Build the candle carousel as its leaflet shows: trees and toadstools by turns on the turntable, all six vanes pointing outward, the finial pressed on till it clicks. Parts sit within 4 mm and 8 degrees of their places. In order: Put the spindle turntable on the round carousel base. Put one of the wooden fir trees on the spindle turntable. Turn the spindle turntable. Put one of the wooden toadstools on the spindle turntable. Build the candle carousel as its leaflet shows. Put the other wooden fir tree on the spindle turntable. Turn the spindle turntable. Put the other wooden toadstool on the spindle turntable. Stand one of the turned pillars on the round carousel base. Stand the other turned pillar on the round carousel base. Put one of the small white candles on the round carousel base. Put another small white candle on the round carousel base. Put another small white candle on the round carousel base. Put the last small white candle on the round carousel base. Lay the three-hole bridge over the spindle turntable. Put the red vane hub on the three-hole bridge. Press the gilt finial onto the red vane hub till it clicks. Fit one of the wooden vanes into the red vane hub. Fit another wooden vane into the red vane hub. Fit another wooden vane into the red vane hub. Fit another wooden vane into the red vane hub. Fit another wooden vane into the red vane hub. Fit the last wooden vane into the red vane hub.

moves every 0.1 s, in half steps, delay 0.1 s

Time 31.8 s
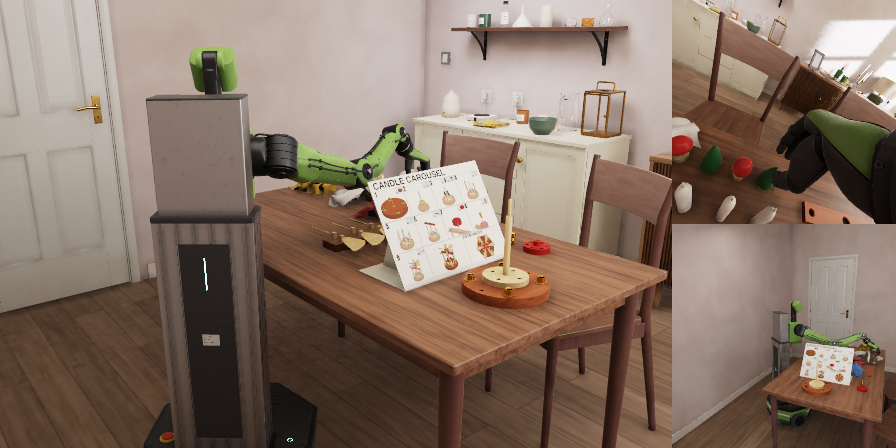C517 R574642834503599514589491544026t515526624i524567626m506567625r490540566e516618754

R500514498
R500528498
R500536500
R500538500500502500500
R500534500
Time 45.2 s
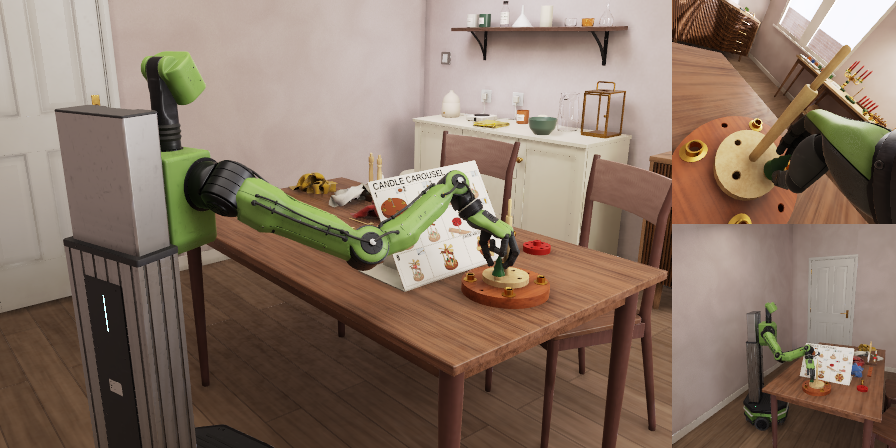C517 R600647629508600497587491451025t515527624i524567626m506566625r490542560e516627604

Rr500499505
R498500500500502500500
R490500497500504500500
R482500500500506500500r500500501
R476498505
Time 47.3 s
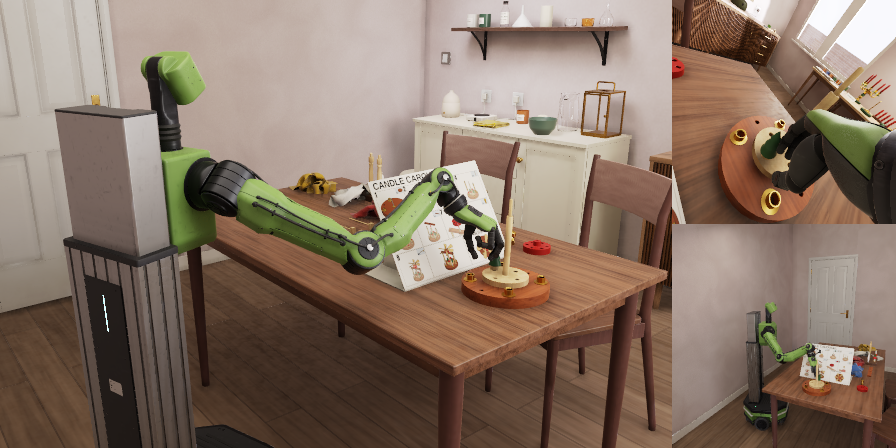C517 R593646642509600498593491464025t515526624i524567625m506567625r490541566e513631609

R492488497500502500500
R489476495
R492458497
R495444505502498502500
R492434515505496505500
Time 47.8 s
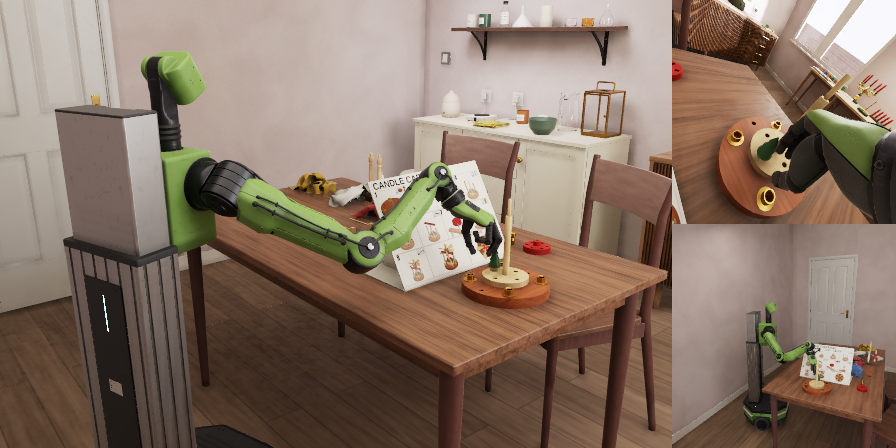C517 R591641642509600498592491463026t515526624i524567626m506568625r490541566e514630608

R492426529511498509500
R495418541518502514500
R503412538524506515500
R513404522526510513500
R521400503527512508500
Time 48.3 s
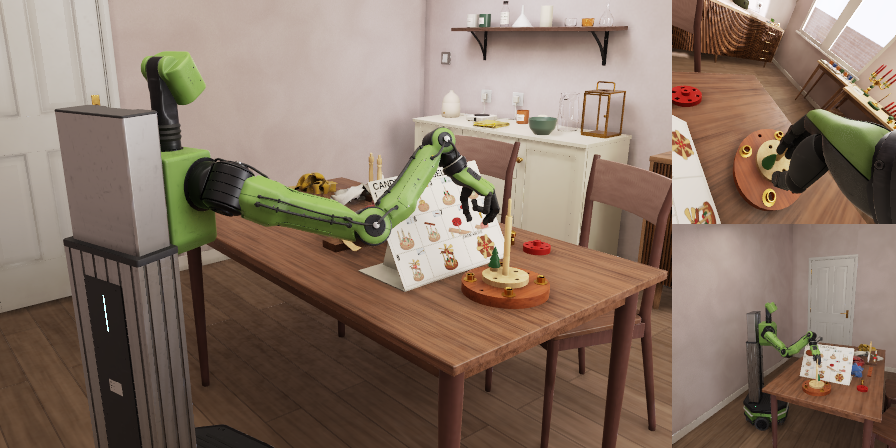C517 R591619650499599513592506461026t515526624i524567626m506568625r490541566e520612622

R523400489527512506500
R524402481527512504500
R525406474527510503500
R523416477526510501500
R520426481524508499500
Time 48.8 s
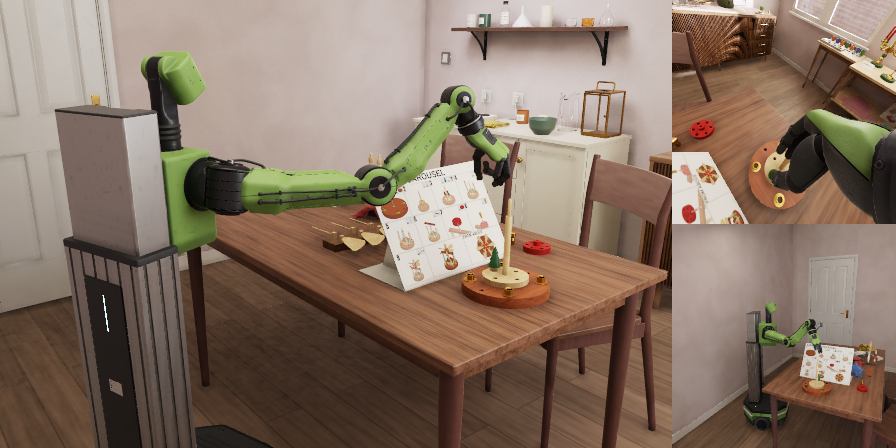C517 R597593647495593538587522456026t515526624i524567626m506568625r490541566e522588623

R517440494520504495500
R515456506515502494500
R510472511509500495500
R503486508504500497500
hold
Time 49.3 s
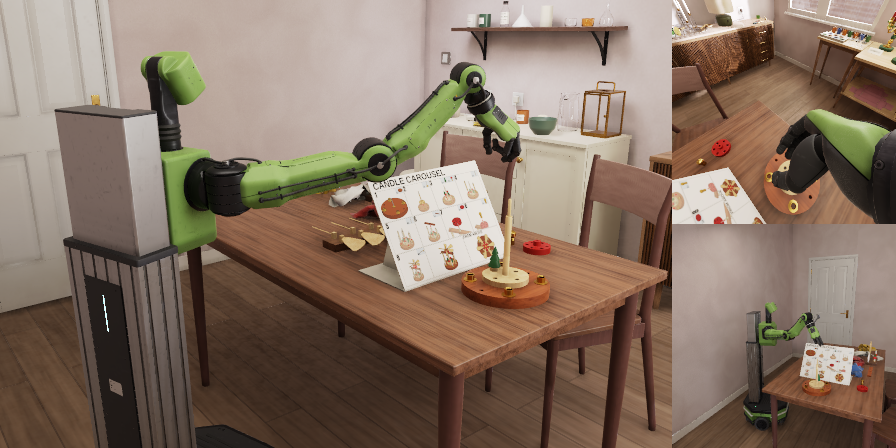C517 R600581647499586551586526457026t515526624i524567626m506568625r490541566e522578622

hold
hold
R500500500 B500500503
B500500513
B500500528
R499500506500500500500 B500500542
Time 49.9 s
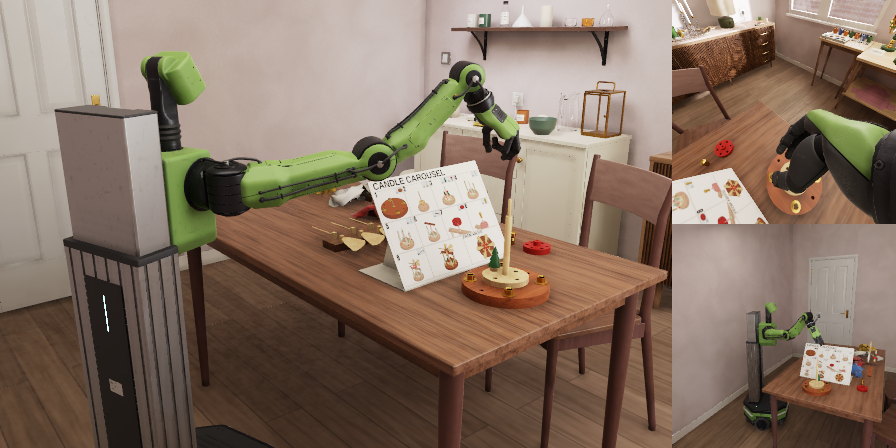C517 R600580650499586551587526458026t515526624i524567626m506568625r490541566e522578624

B500500554
R499500504 B500500563
R498500502 B500500570
B500500574
B500500576
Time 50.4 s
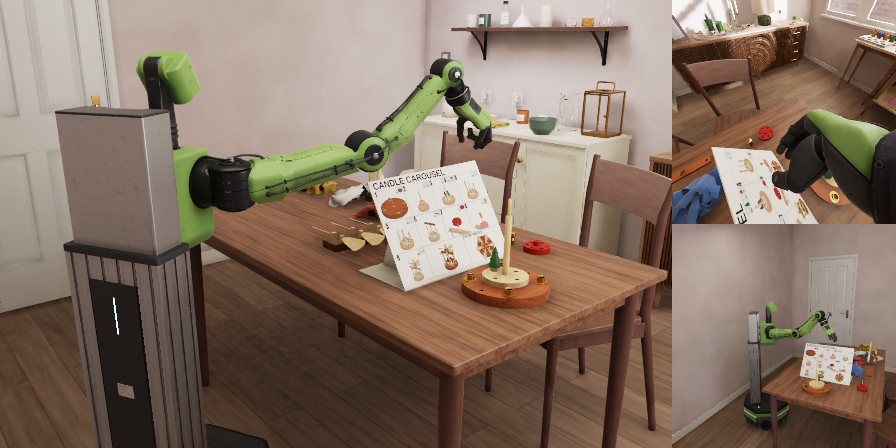C517 R587580697487586550594526479026t515526624i524567626m506568625r490541566e515578656

B500500574
B500500568
B500500561
B500500551
B500500539
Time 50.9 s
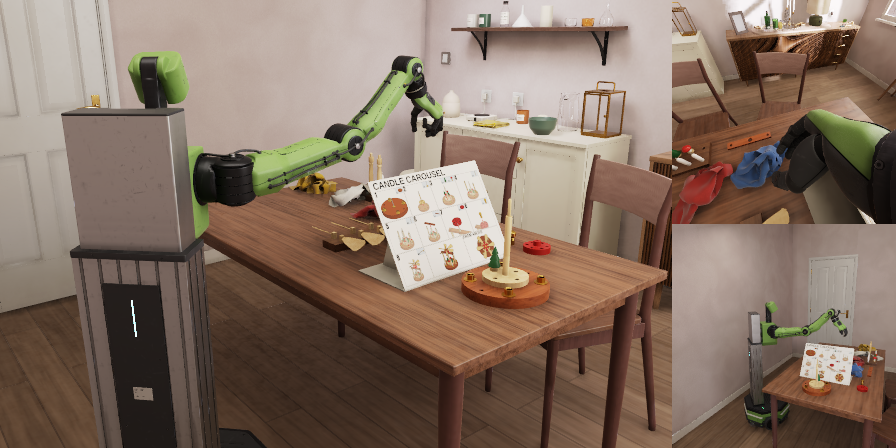C517 R560580743475586545596526504026t515526624i524567626m506568625r490541566e502578684

R502498498 B500500526
R503498496 B500500512
R505498495 B505500502
B514500499
B526500499
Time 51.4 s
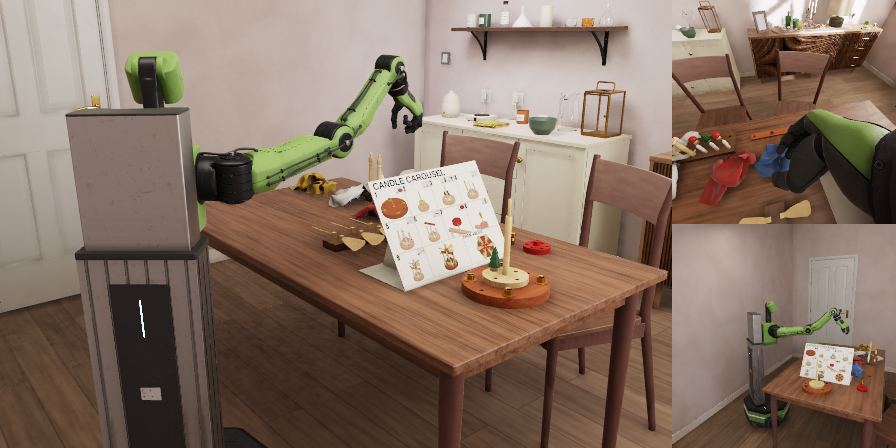C517 R552580753472586543596526510026t515526624i524567626m506568625r490541566e499578691

R497504508 B537500499
B546500499
B554500499
B560500500
B565500500
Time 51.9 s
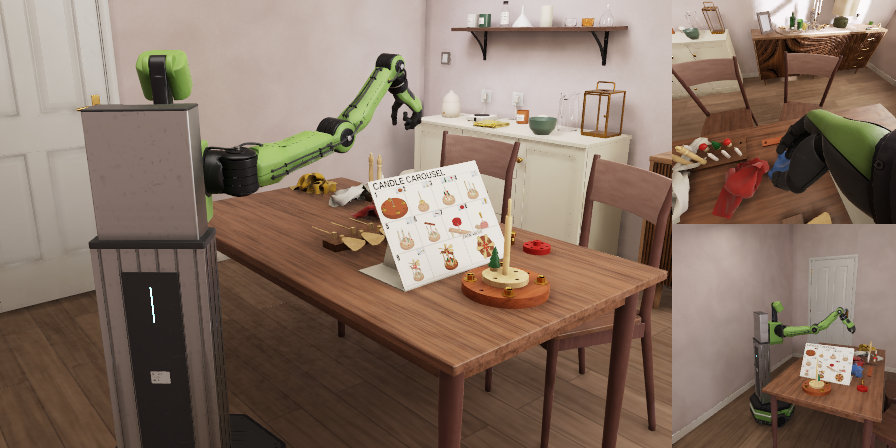C517 R554580776472586543596526510026t515526624i524567626m506568625r490541566e501578717

B568500500
B568500500
B566500500
B562500500
B557500499
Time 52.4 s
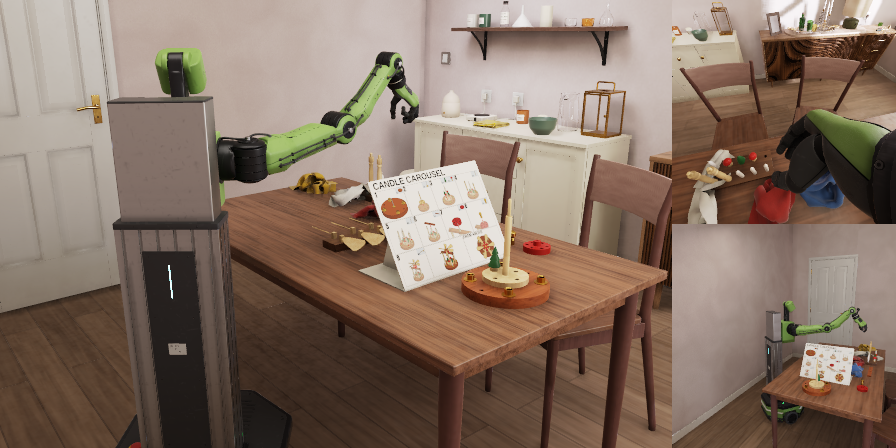C517 R556581809472586543596526510026t515526624i524567626m506568625r490541566e502578745

B550500500
B541500500
B531500500
B520500500
B509500500
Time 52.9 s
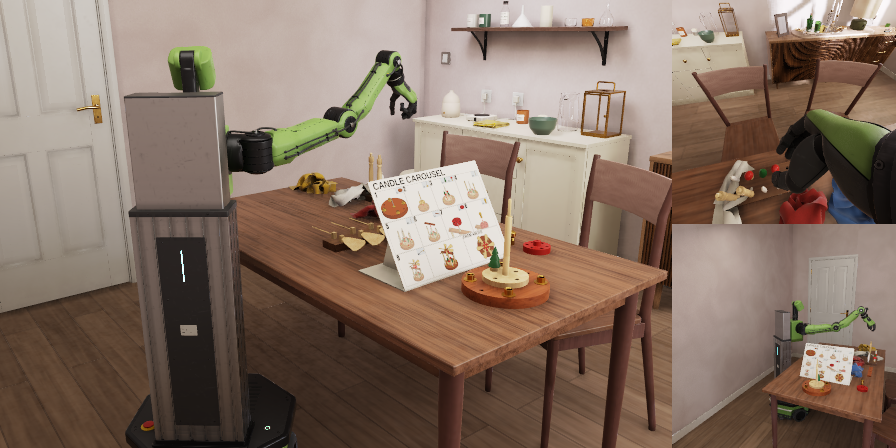C517 R557581834472586543596526510026t515526624i524567626m506568625r490541566e504578770

hold
hold
R501514504498504500500t500504500i500494499m500496500
R502536514496508501500
R506556515496512499500t500504500i500495500m500495500
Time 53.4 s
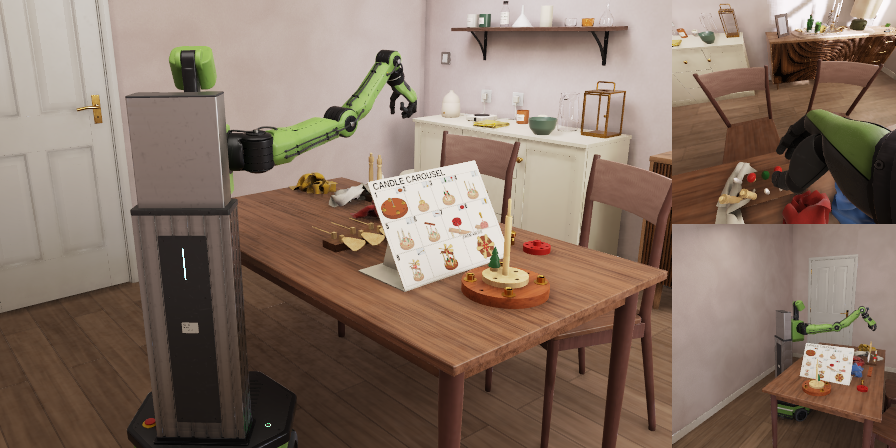C517 R557581835473586543596526509024t515527624i524565625m506567625r490541566e504579772

R513566510494514497500t500503500i500496500m500495500
R521580505493516495500t500503500i500496500m500495500
R525590503493518493500t500503500i500495500m500495500
R528598500493518493500t500503500i500496500m500495500
R530600496493516491500t500504500i500495500m500495500
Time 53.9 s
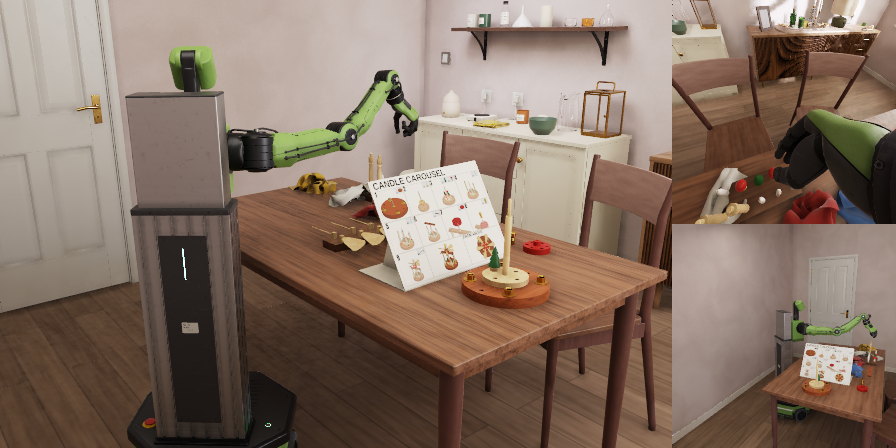C517 R562601838481589541597523494010t515533624i524557625m506559625r490541566e505592773

R527600492492514489500i500495500m500495500
R527602490494514489500t500504500i500496500m500495500
R527602490494512489500t500504500
R523600491496510488500t500504500
R517596492499508490500t500504500
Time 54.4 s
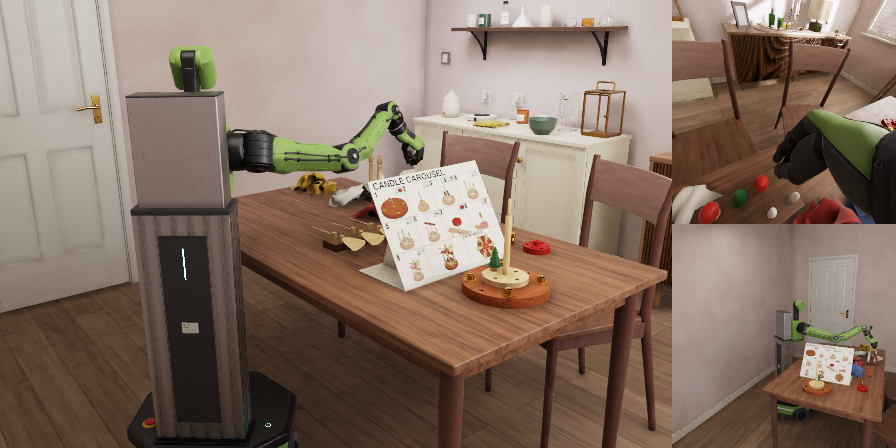C517 R570628836495593538597513480000t515538624i524551625m506551625r490541566e506609768

R513592494499504490500
R508580497499502492500t500504499i499497499m500497499
R502566500501502494500t501508497i499495498m500495498r500500497
R498548502
R496534503502500498500t500503499i499498500m500498499r500500497
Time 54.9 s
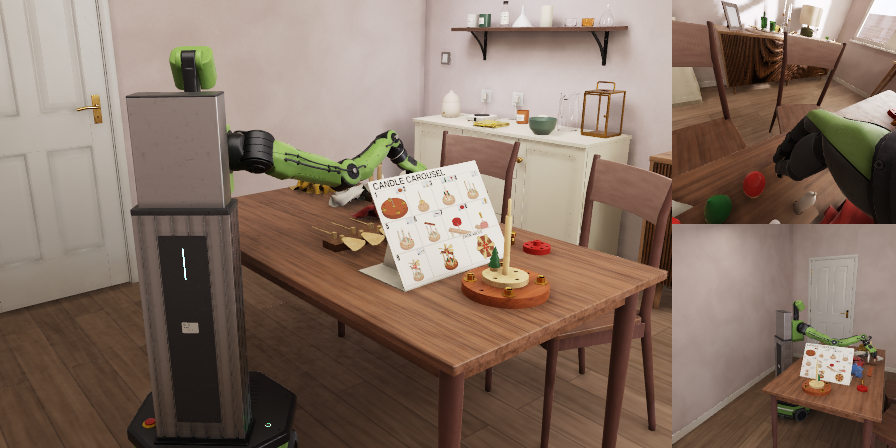C517 R574651835504593537597505476000t515541624i524550625m507550625r490541565e505621763

R498518502m499499499r500500497
Ri499498499
Rr500501498
hold
hold
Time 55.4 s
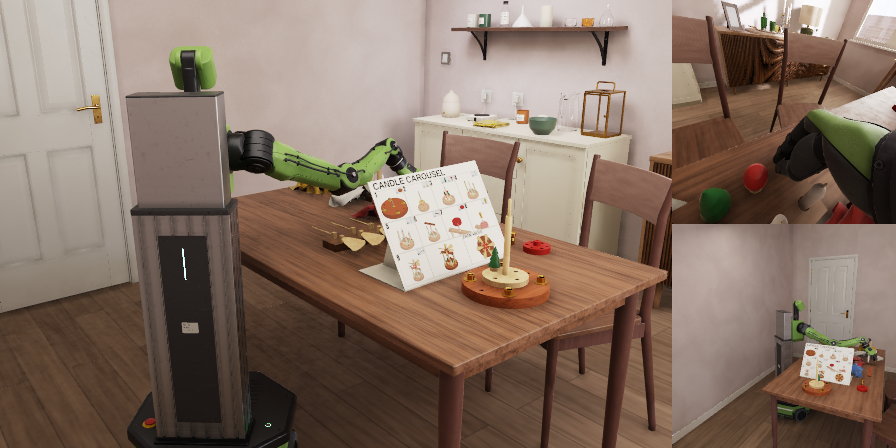C517 R573655835505592538597505476000t515541624i523550625m506550625r490542560e505624762

R500502500
R502506500
R504508501500498500500
R504510501
R502510502
R502508500
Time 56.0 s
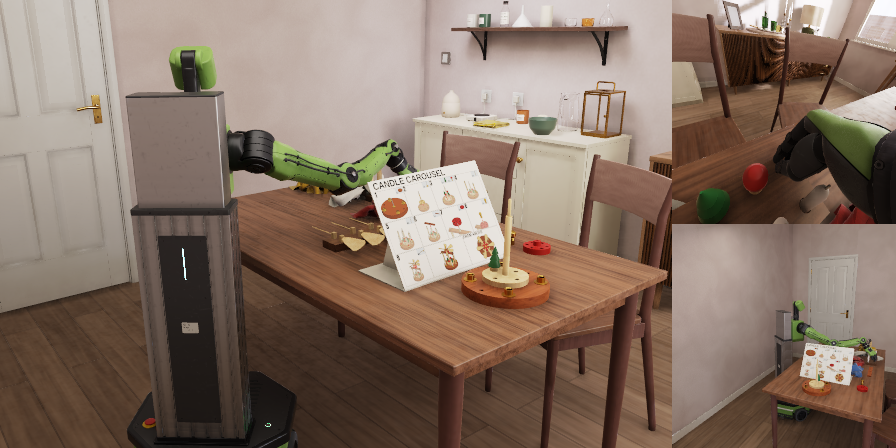C517 R574657836504592538597505477000t515541624i523550625m506550625r490542560e505623763

R500508500
R500508500
R500508500
R500510500
R498510500
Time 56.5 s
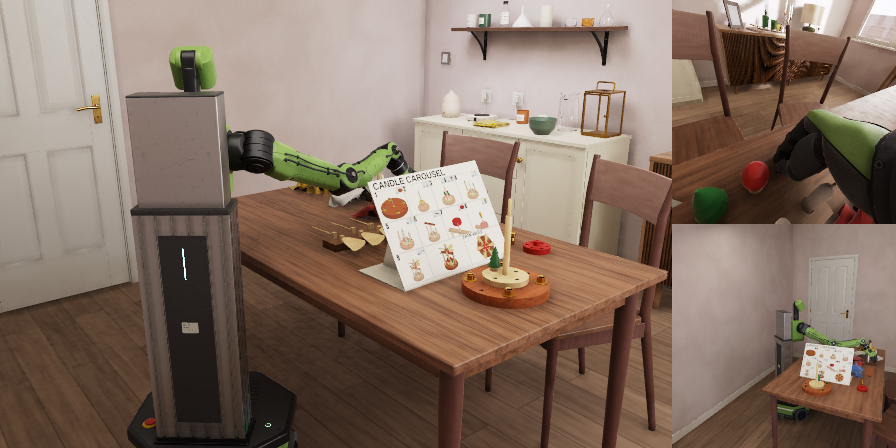C517 R574659836504592538597505477000t515541624i523550625m506550625r490542560e504624763

R498508500
hold
hold
R502504498t501508497i499496498m500496498
R503506496t501512496i498494498m500494498r500500499
R505506491500504500500r500501497
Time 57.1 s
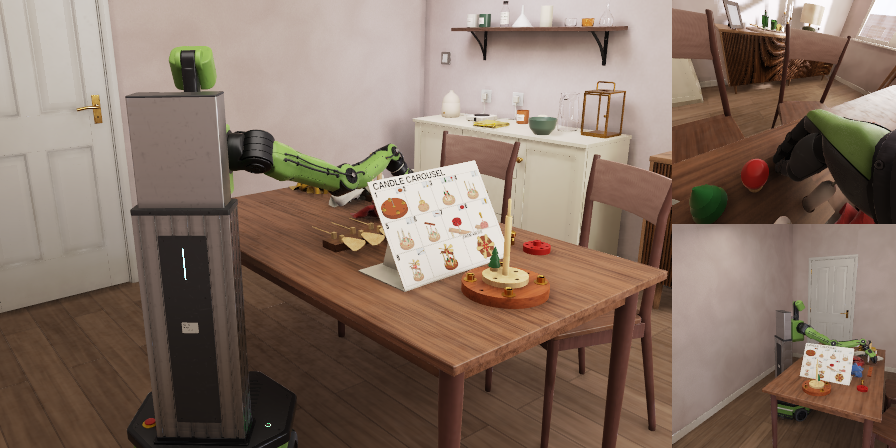C517 R574661836504592538597505477000t515541624i523550625m506550625r490542560e504624763

R507506489
R509506489498504500500m499496497r500501498
R508506487498504500500
R510506485498506500500r500500499
R510506485498506500500t501512495
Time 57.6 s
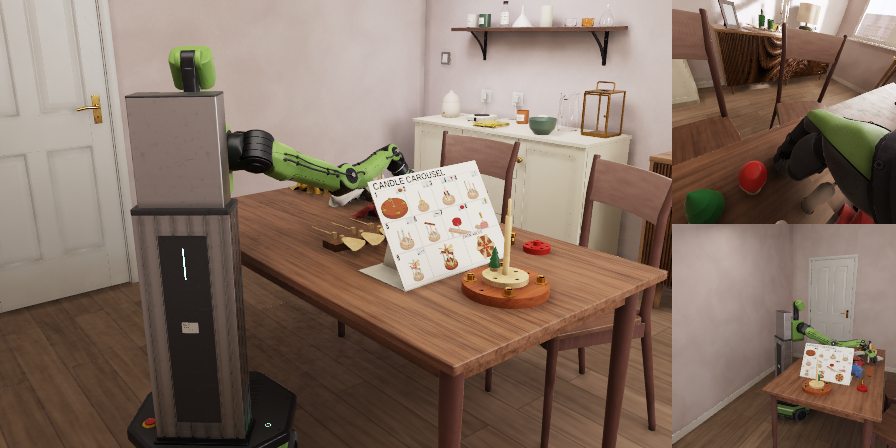C517 R575661834506592538597505475000t515542624i523550625m506548624r490543557e505624762

R510506485
R510506485498504500500
R508506487498504500500
R508506487500504500500
R508504487500506500500
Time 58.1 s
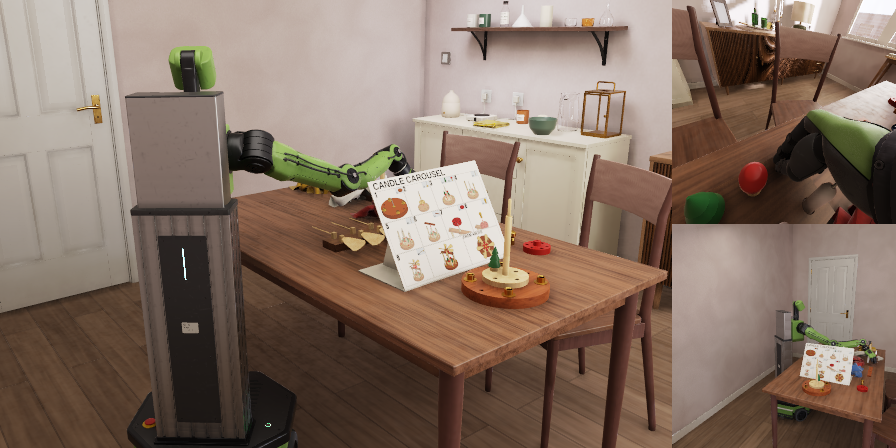C517 R577661831507592538596505471000t515542624i523550625m506547623r490543556e506624761

R510504485
R508506487498504500500
R508506487498504500500
R508506487498504500500
R510506487498504500500
